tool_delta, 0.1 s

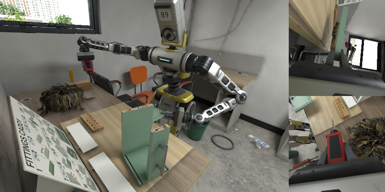R -384 290 1010, 28 84 -47, -87 1 -49, 42. L 137 464 731, -98 2 21, -1 -100 2, 16. Base. Camera 533, 3 43 90, 100 -6 0

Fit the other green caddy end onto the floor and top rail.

R500500499500500500490 L511541476498499511484 B500500500
